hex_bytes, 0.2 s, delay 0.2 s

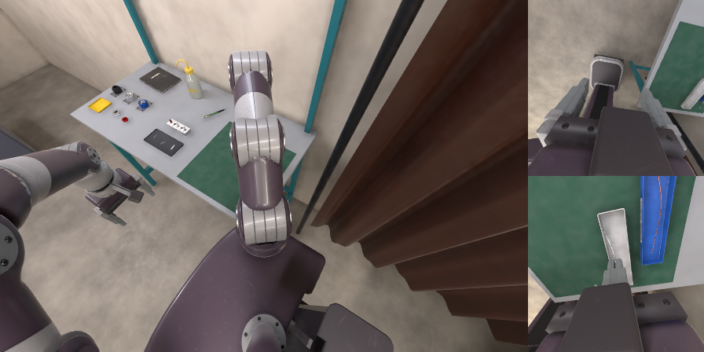R -43 754 552, 0 100 0, 53 0 85, 1. L -364 565 232, 0 100 0, 53 0 85, 94. Camera 835, 0 86 50, 100 0 0

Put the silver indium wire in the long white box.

80080180080880480FF36800801800800800800000
